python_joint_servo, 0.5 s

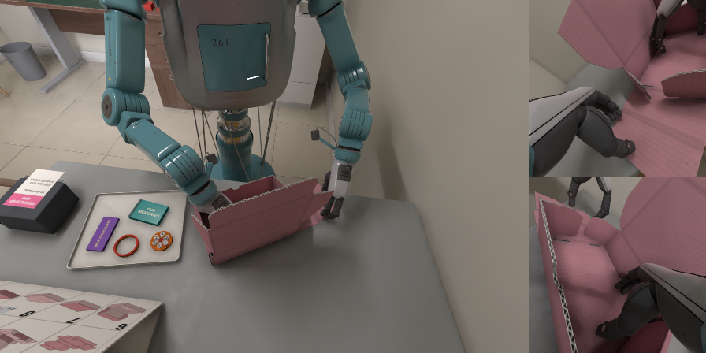R joints 41 17 -38 81 39 -61 -12, 560 -91 756, 0 0 -100, 73 68 0, 72, tips 15 3 124, 21 90 125, 4 88 124. L joints 33 29 -34 96 33 -65 17, 535 173 768, -6 -9 -99, -95 31 3, 52, tips 15 -13 124, 21 -79 126, 4 -81 125. Torso joints 273. Base. Camera 854 -110 1333, -61 19 -77, 24 97 5
right.servo_j([0.719, 0.294, -0.658, 1.409, 0.681, -1.073, -0.207])
right.gripper.move(0.072)
right.move_thumb(0.015, 0.003, 0.124)
right.move_index(0.021, 0.090, 0.125)
right.move_middle(0.004, 0.088, 0.124)
left.servo_j([0.585, 0.504, -0.586, 1.669, 0.580, -1.135, 0.301])
left.gripper.move(0.052)
left.move_thumb(0.015, -0.013, 0.124)
left.move_index(0.021, -0.079, 0.126)
left.move_middle(0.004, -0.081, 0.125)
torso.move(0.273)
base.move(0.000, 0.000, 0.000)

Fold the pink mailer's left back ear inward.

right.servo_j([0.714, 0.288, -0.665, 1.373, 0.677, -1.060, -0.217])
right.gripper.move(0.074)
right.move_thumb(0.015, 0.004, 0.124)
right.move_middle(0.003, 0.094, 0.126)
left.servo_j([0.551, 0.570, -0.558, 1.636, 0.922, -0.957, 0.004])
left.move_index(0.021, -0.080, 0.126)
left.move_middle(0.005, -0.080, 0.125)
torso.move(0.272)
